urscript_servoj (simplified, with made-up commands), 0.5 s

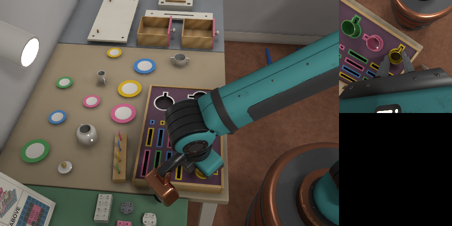R joints -16 -2 121 -8 74 -28, 529 102 47, -18 -19 -96, -73 69 0, 32. Camera 560 504 731, 8 -64 -77, -99 -12 0
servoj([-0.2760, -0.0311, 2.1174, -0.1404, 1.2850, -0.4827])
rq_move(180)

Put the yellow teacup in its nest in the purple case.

servoj([-0.2772, -0.0345, 2.1206, -0.1420, 1.2777, -0.4798])
rq_move(143)
